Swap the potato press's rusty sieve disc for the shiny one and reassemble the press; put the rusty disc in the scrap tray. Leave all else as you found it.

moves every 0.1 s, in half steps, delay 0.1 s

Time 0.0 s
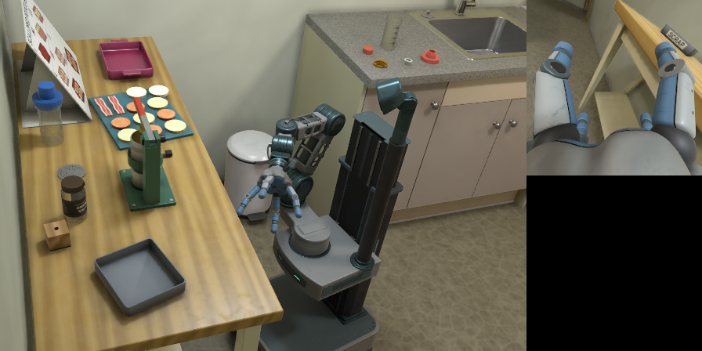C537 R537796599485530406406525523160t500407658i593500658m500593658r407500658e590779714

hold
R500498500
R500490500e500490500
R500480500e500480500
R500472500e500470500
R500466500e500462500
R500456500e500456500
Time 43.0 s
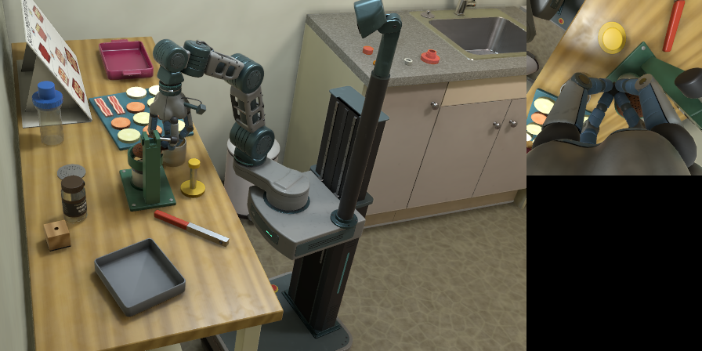C537 R462743604502600496406500466011t500483656i516500657m500513656r485500657e509708650

R594494488489510511500
R598502462483510511500
R588508437478510509500
R567512414476510506500
R547512404478510502500
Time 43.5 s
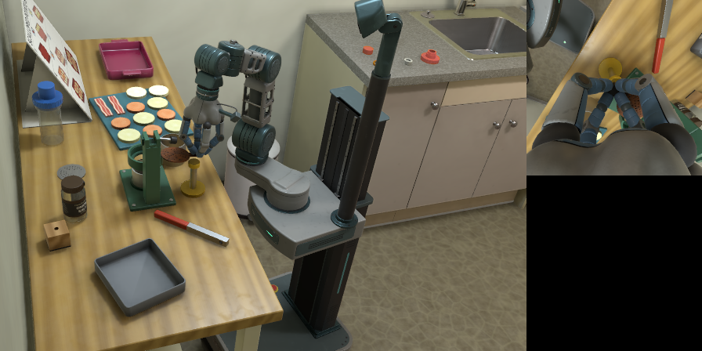C537 R484743595492598484404488475011t500483656i516500657m500513656r485500657e522706663

R527512412483508500500
R509510424489506500500
R501508434491506501500e472502466
R497510428492506499500e475502459
R486518407494508498500
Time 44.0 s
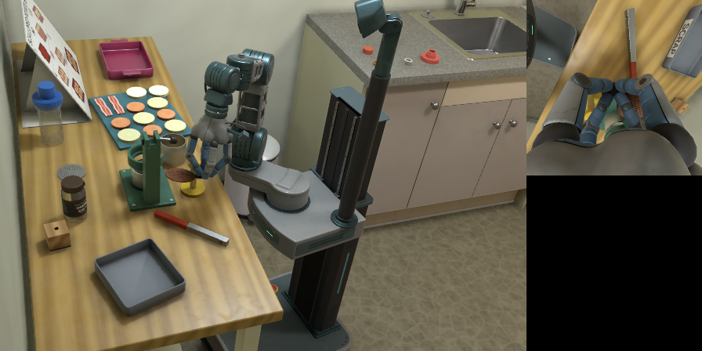C537 R488746575490596473403485483011t500483656i516500657m500513656r485500657e518706657

R476524399497510497500
R469524394496510499500
R464526392499510497500
R459526393503510497500
R460526397508510495500
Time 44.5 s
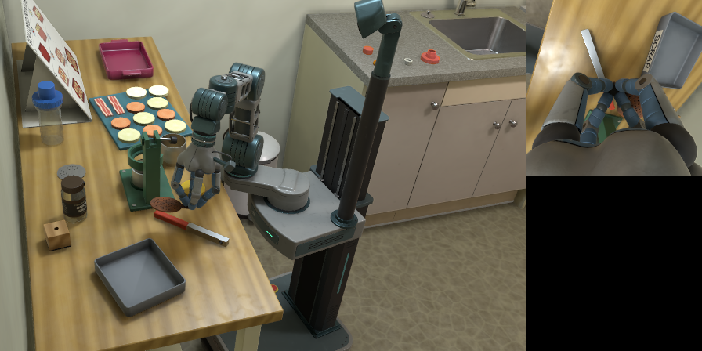C537 R481752548490596473401488492011t500483656i516500657m500513656r485500657e511707635

R464524401511508493500
R464522403513508494500t500521487i464499475r535499476e458550360
R465524399516510491500e461562342
R463530399519510490500e466566334
R460534412517508494500e472560353
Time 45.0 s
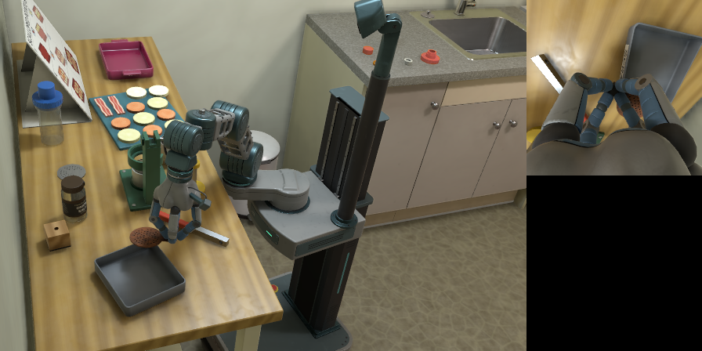C537 R473758522496599486400496500011t500483656i516500657m500513656r484500657e501718599

R456536430515508495500i465499475r535499476
R459536450510508497500
R467546464504506500500i465499475r535499476e491528445
R475546482502504501500i465499475r535499476e496508483
R487534495i465499475r535499476
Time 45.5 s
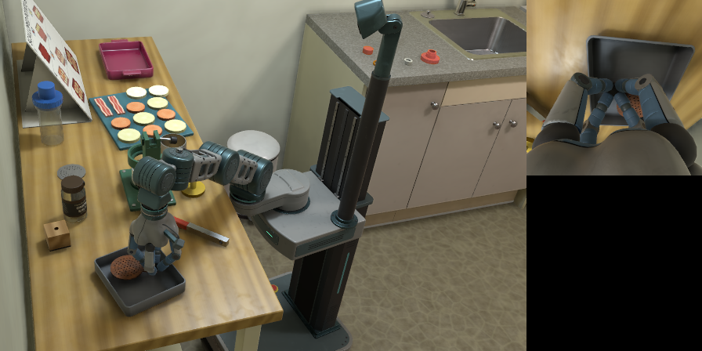C537 R464768508500600496400500505011t500483656i516500657m500513656r485500657e496732569

R496520499t500513493i477499487m500480488r522499487
R500508500t500502499i496500498m500496498r504500498
Rt500498500i502500500m500502500r498500500
Rt500497500i504500500m500504500r496500500
Rt500495500i507500500m500508500r493500500
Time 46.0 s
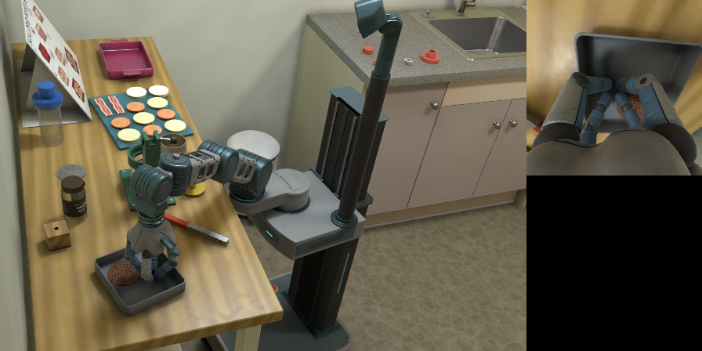C537 R462773507500600496400500506016t500481657i518500658m500516657r482500657e495732569

Rt500493500i508500499m500508500r492500499
Rt500496501i505500500m500506501r495500500
Rt500499501
Rm500502501
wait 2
R500480500
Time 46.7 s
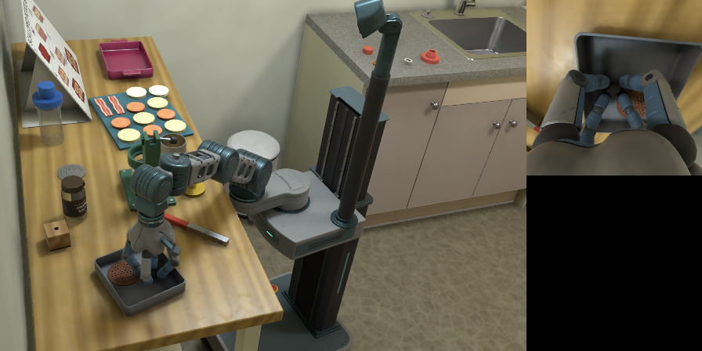C537 R462773507500600496400500506029t500476657i525500657m500524657r475500657e495732570

R500458504500502500500
R505434521495508502500e515466512
R508420541490514505500e521438553
R500410556481518510500e521428587
R489414553475518514500
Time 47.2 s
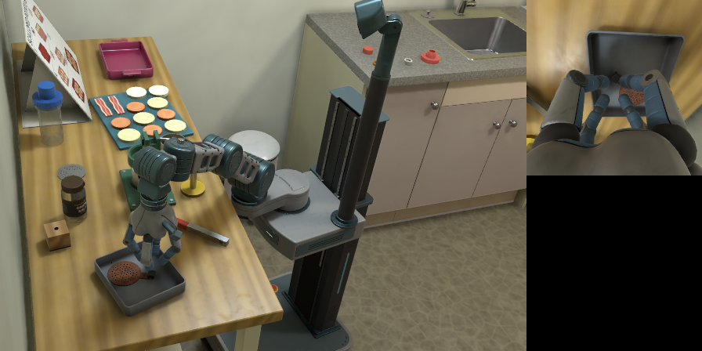C537 R463761511498600492401499511030t500476657i525500658m500524658r475500657e498725573

R474420546470516517500
R466424540470514517500
R455426541470516518500
R446430542470516518500
R437436549474518518500
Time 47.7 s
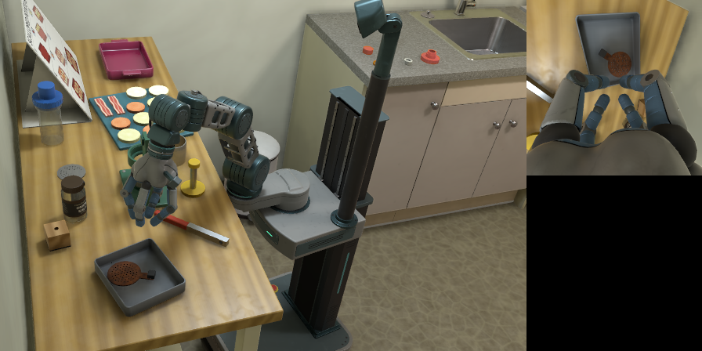C537 R457741522483594472404490526030t500476657i525500658m500524658r475500657e503712596

R429446559479518516500
R427460564485518511500
R425474574490518509500
R425488581495520507500
R429500582499520504500
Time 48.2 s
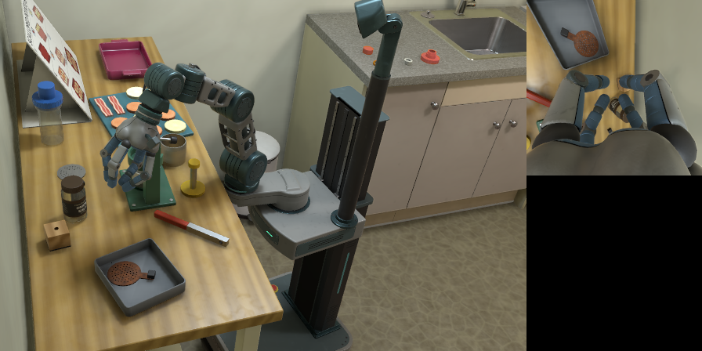C537 R437727538464583459412484545030t500476657i525500658m500524658r475500657e502709612

R433510582500518500500
R433516588500518500500
R438524590504520495500
R447532585508520490500
R454546583513518483500
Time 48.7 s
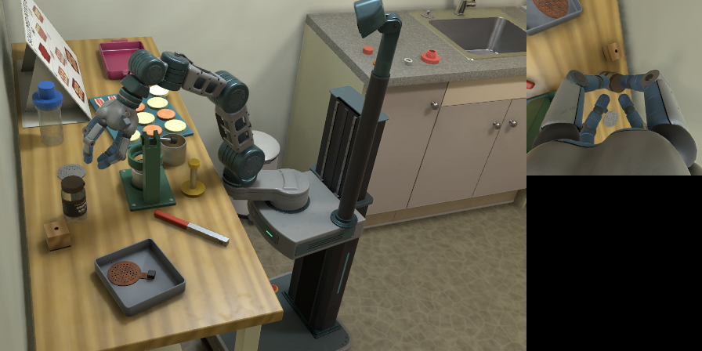C537 R419729560457583466421484559030t500476657i525500658m500524658r475500657e497709622

R463558582515518478500
R474568574514518473500
R481576563516516470500
R479580556516516468500
R471582549514516469500
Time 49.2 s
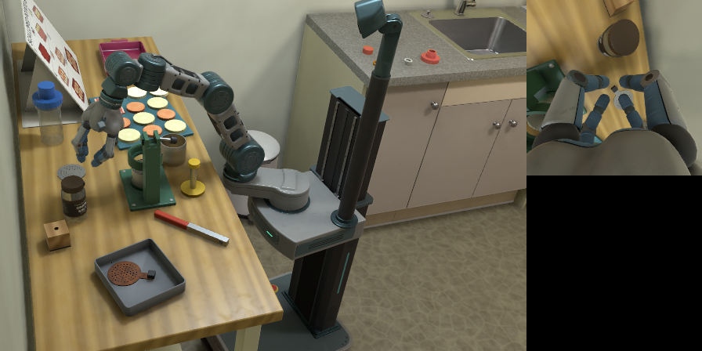C537 R411745581471594483429491570030t500476657i525500658m500524658r475500657e486714626

R458582538512518473500
R449578532510518478500
R458566521507512488500
R475546510501508496500
R491520507
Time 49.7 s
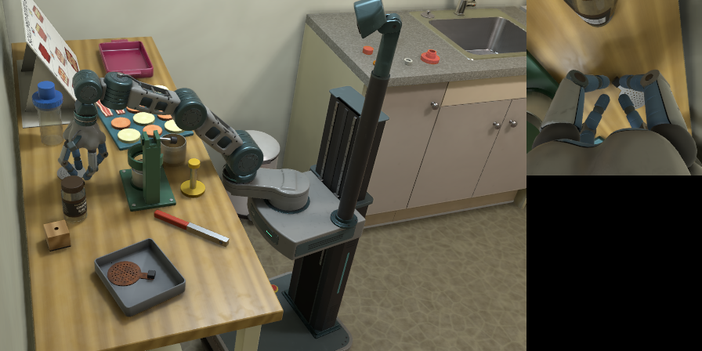C537 R402766590491599495438499579030t500476657i525500658m500524658r475500657e470726620

R497506503
hold
R501500498
hold
R498502499501500498500e492508499
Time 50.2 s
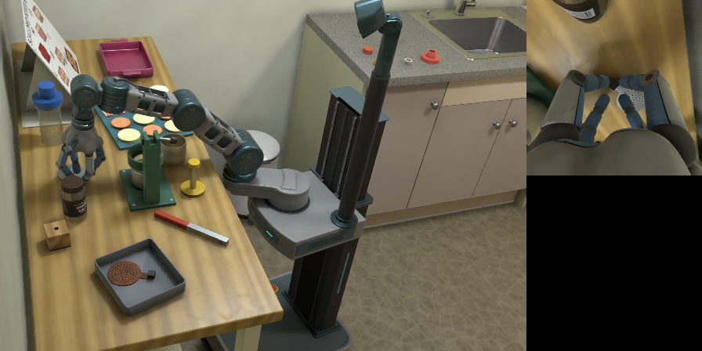C537 R400768591490599494440499580030t500476657i525500658m500524658r475500657e470726621

R499504497502500494500e481520489
R499512497504500491500e477524481
R499522497505500491500
R499524497504500495500
R497520501
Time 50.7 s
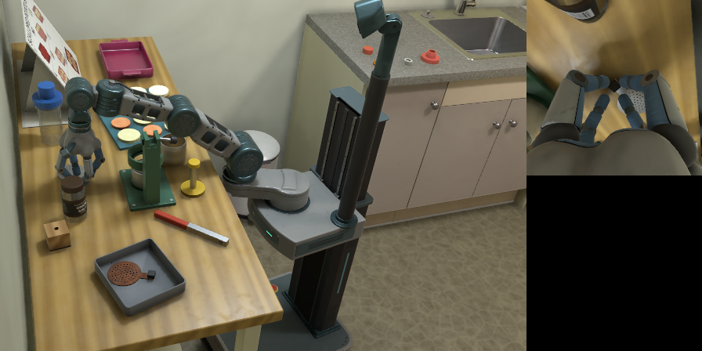C537 R400771590496600497440500580030t500476657i525500658m500524658r475500657e466730618

R500514500
hold
hold
hold
Rt500505500i495500500m500495500r504500500
hold
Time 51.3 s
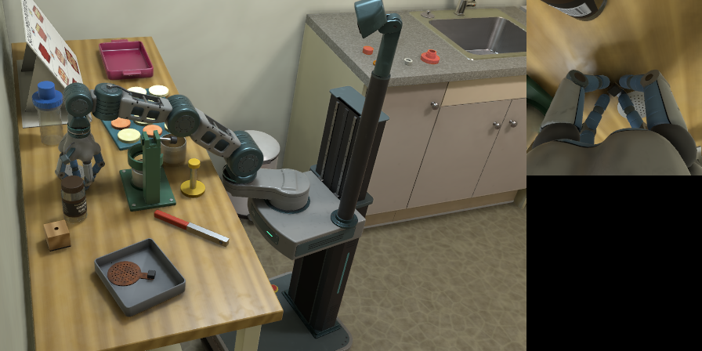C537 R400774591496600498440500580030t500476657i525500658m500524657r475500657e466730618

Rt500505500i495500500m500495500r505500500
Rt500505500i495500500m500495500r505500500
Rt500500499i495500500m500495500r505500500
Rt500499500i495500500m500495500r505500500
Ri499500500m500495500r505500500
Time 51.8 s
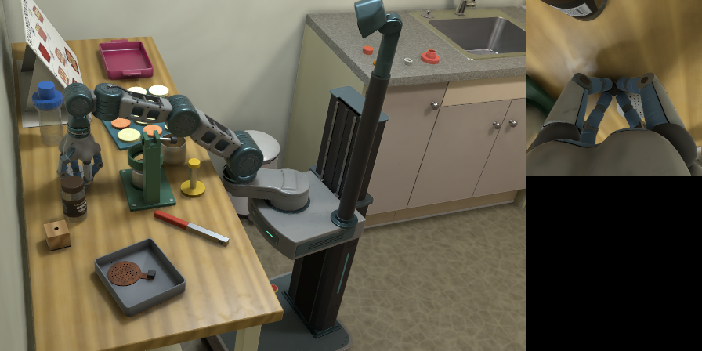C537 R400774591496600498440500580017t500482658i519500658m500518657r481500657e466730618

Rt500505498i492500496m500494497r507500497
Rt500515493i479500488m500481488r520500488
Rt500521488i468500479m500470479r530500479
R500494500t500516491i474500484m500476484r524500484
R500480500t500515492m500477485
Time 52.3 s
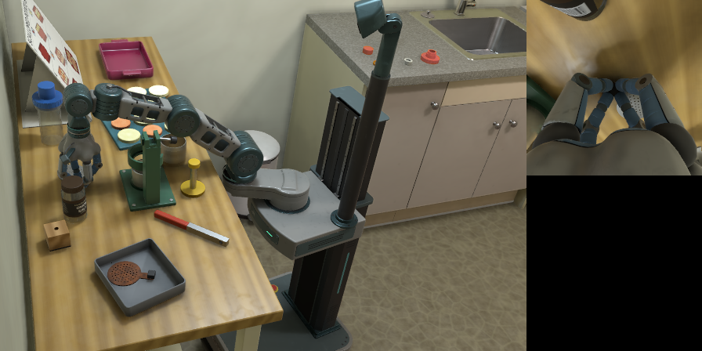C537 R400774591496600498440500580012t500483656i516500657m500514657r485500657e466730618

R509466504500492500500
R524458509503480499500
R539448517503470499500t500516492i473500483m500475484r525500484
R547444522503464499500t500518490i470500480m500472481r528500481
R552442522503462499500t500520488i467500477m500469478r531500478
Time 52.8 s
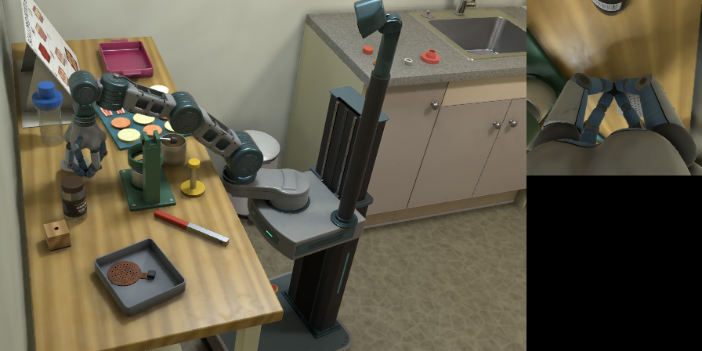C537 R405764593497600498428499569012t500484656i516500657m500514657r484500657e468727619

R551440523503462499500t500521487i466500475m500468476r533500477e528476523
R549438523501462498500e523482519
R547438522501462498500e522482517
R552442522501462498500e530474516
R559448520501462498500e544466519
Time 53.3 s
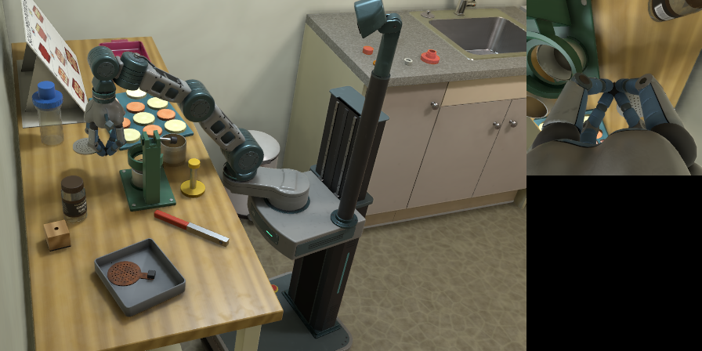C537 R418748599498600498409499541011t500484656i516500657m500514656r485500657e476720625

R566460518500462500500e554464527
R572472514500462500500e564466535
R576482514499462497500e568468541
R579490511499462497500e569470545
R580496509499462497500
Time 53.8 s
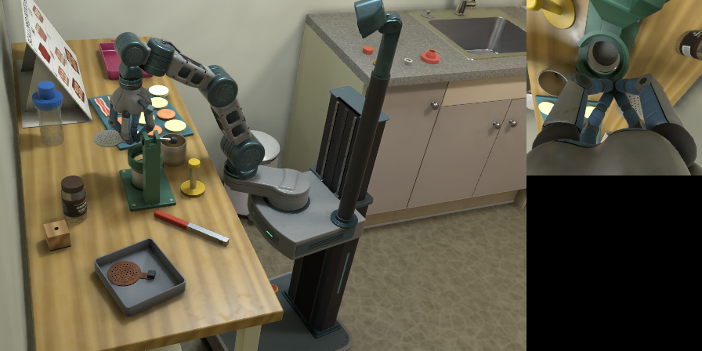C537 R434740602499600497401499510011t500484656i516500657m500514656r485500657e491711633

R580498509498462499500
R578500508498462499500i466501476r532501477
R577502505498462499500i466501476r532501477
R564508501499468497500i466501476r532501477
R539514493499478497500i466501475r532501477
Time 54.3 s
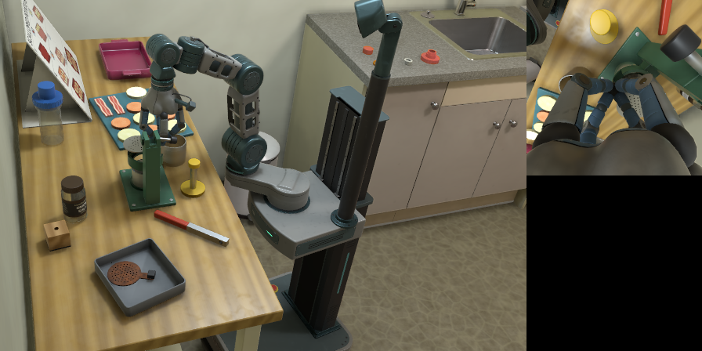C537 R455740604500600496403499476011t500484656i516500657m500514656r485500657e508706645

R516514491501488498500i466501475r532501477
R504508495i466501475r532502477
Ri466502475r532502477
Ri466502475r532502477
Ri466502475r532502477
Ri466502475r532502477
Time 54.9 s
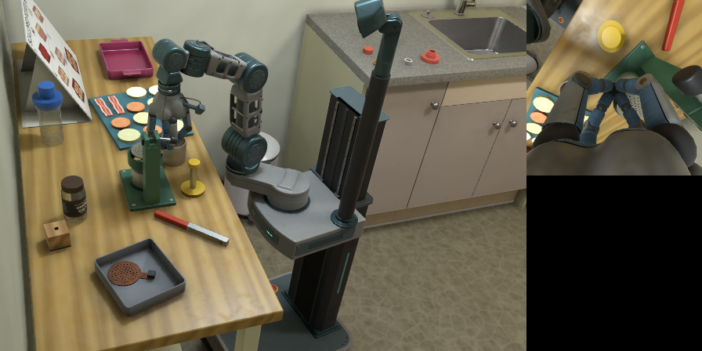C537 R460743603502600496406500465011t500484656i516500657m500514656r485500657e511706647

R499504497i466502475r532502477
R499510497i466502475r532502477
R499512497i466502475r532502477
R500512500i466502475r532502477
R500518500i466502475r532502477
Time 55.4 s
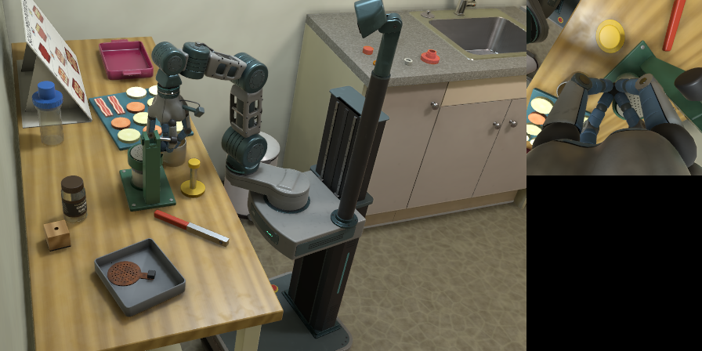C537 R460745603502600496406500465011t500484656i516500657m500514656r485500657e511706647

R500522500i466502475r532502477
R500520500i466502475r532502477
R499514502i466502475r532502477
R499508502i466502475r532502477
R500502500i466502475r532502477
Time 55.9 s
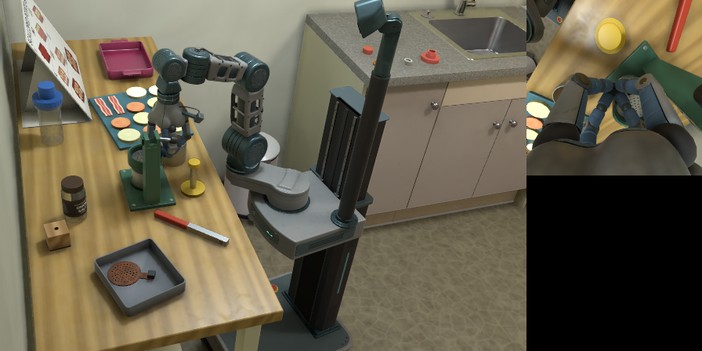C537 R460750603502600496406500466011t500484656i516500657m500514656r485500657e512706648

Ri466502475r532503477
Ri466503475r532503477
Ri466503475r532503477
R500500500t500511494i481502489m500483490r517502490
Rt500501500i501500500m500501500r500500501
Rt500498500i502500500m500502500r498500500
Rt500496500i504500500m500504500r496500500
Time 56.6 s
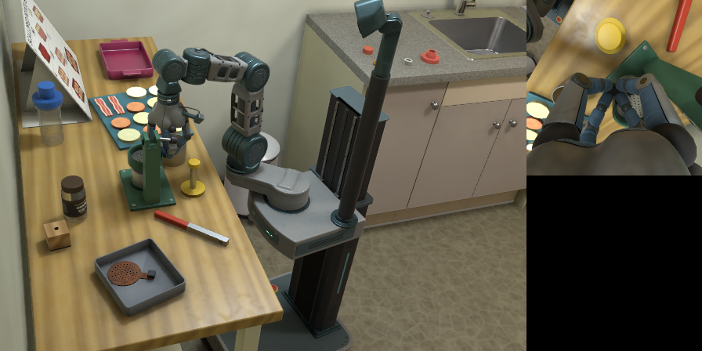C537 R460750603502600496406500466014t500483656i517500657m500516657r483500657e512706649

Rt500494500i506500500m500507500r494500500
Rt500493501i506500500m500508500r493500500
Rt500496501r495500500
hold
R499488502
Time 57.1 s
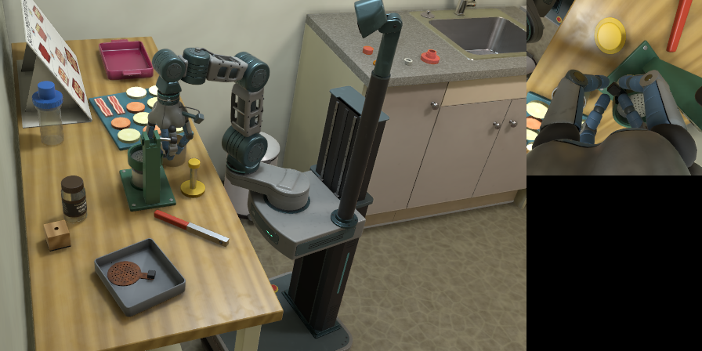C537 R460750603502600496406500466030t500475657i524500657m500524657r476500657e512706649

R499470504
R503454527498492506500
R509448561497480514500
R511458568497478514500e534500551
R506478541e512502537
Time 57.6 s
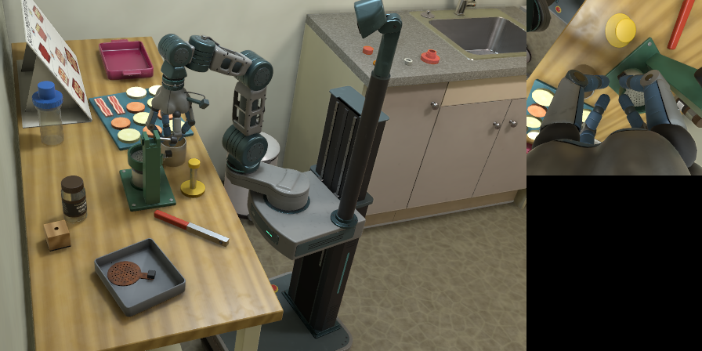C537 R461740611496600495410494457031t500475657i525500657m500525657r475500657e515706652

Re492502521
hold
R500500500500500500500e490504509
Re491508507
R500502500
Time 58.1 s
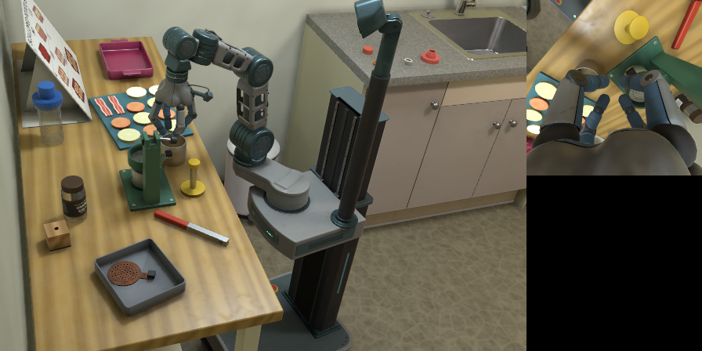C537 R461739614494600495411493455031t500475657i525500657m500525657r475500657e515706658

Re495512502
R500500500t500496500i504500500m500504500r496500500
R504504540496488505500t500484500i516500500m500516500r484500500e527504531
R505508579493476512500t500474500i527500500m500527500r472500500e567496561
R506516586491474514500t500472500i528500500m500528500r471500500
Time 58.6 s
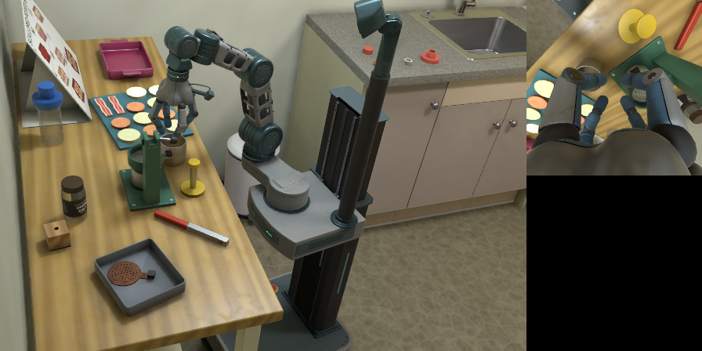C537 R461740618492599493414490450049t500466657i533500658m500533657r467500657e516708660

R506524564489480511500r480500500
R498534540493484508500m500510500
R497536537493484506500e515516489
R501538532493486506500i502500500
R502542518492488505500
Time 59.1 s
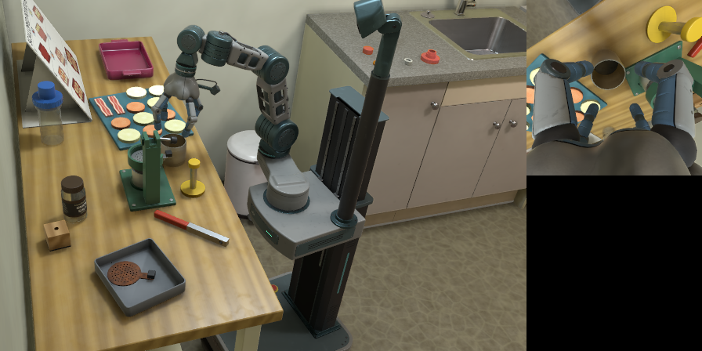C537 R461746632486598483424479438095t500442657i556500658m500557657r443500658e528708668

R499530504495492502500
R497514501
hold
hold
hold
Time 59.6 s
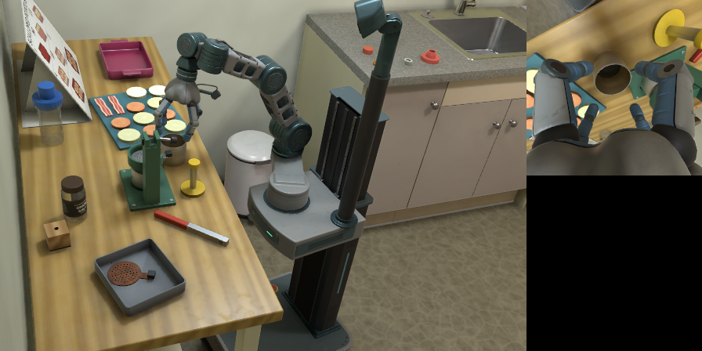C537 R462751634485597479428475435096t500442657i557500658m500557657r442500658e527714663

R498518495505498498500
R495538492510494495500
R493552489515490495500
R496554492515490495500
R499542497512494496500
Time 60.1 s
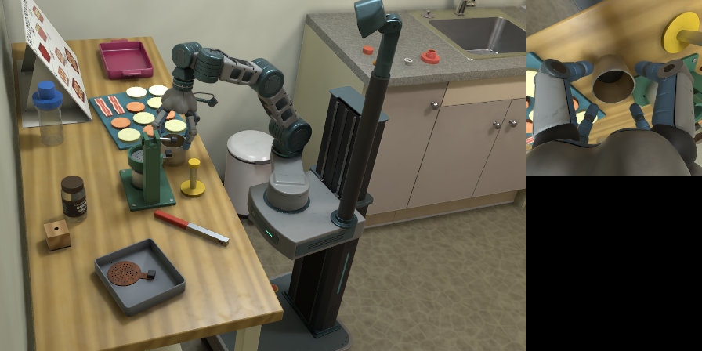C537 R461759632489598486431482430096t500442657i557500658m500557657r442500658e525715660

R499528497508496496500
hold
R500504500
R500500500
Rt500505500i495500500m500495500r505500500
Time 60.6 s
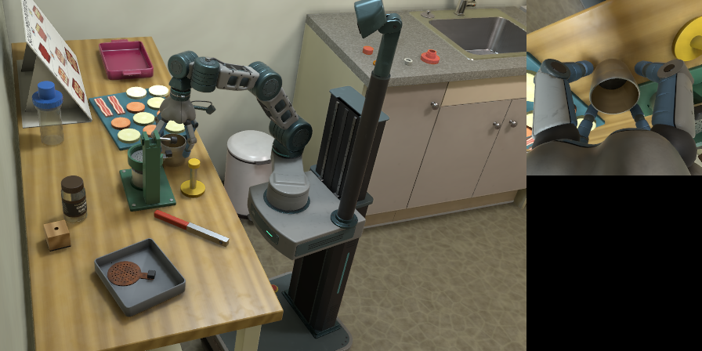C537 R461764632491599490433487427096t500442657i557500658m500557657r442500658e524717658

hold
Rt500505500i495500500m500495500r505500500
Rt500505500i495500500m500495500r505500500
Rt500505500i495500500m500495500r505500500
Rt500505500i495500500m500495500r505500500
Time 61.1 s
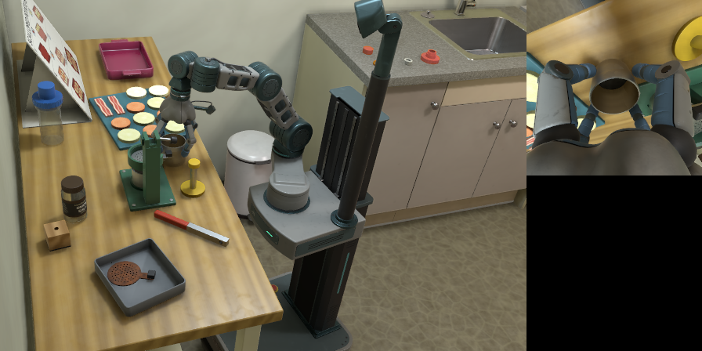C537 R461765632491599490433487427085t500448657i552500658m500552657r448500658e523717658

Rt500505500i495500500m500495500r505500500
Rt500499500i495500500m500499500r505500500
Rt500505499i492500498m500492498r507500498
Rt500515496i478500494m500477494r522500494
Rt500525493i464500487m500464487r536500487
Rt500526492i461500485m500461485r539500485
R500492500
R500482500
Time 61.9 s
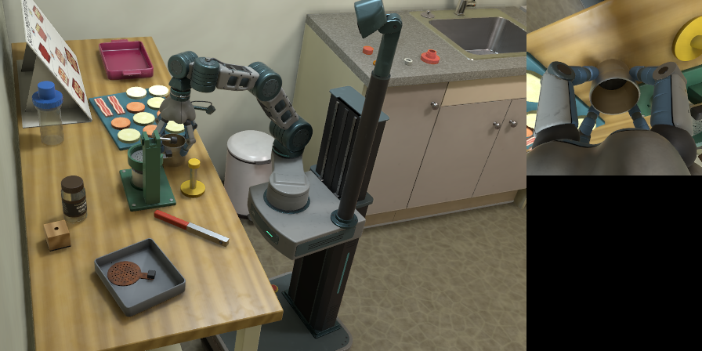C537 R461764632491599490433487427074t500453657i546500657m500547657r454500657e523717658

R499468497502496501500
R498450493503492503500
R498444489502490507500
R497448486499492508500
R495454485499492508500
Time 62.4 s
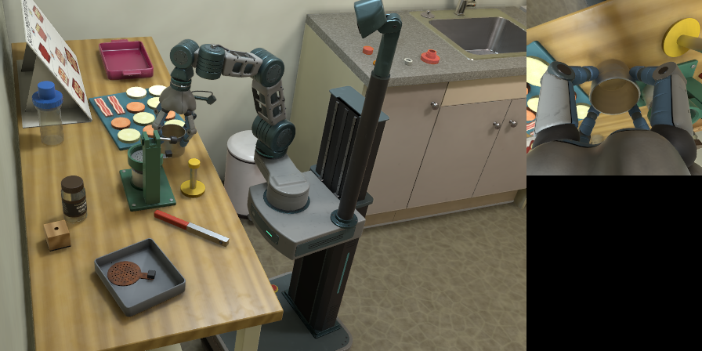C537 R460755631489599491436486424074t500453657i546500657m500547657r454500657e524709664

R496458483497492507500
R497452480499492508500
R494430470499486508500
R486414456500482506500
R474422433499480502500
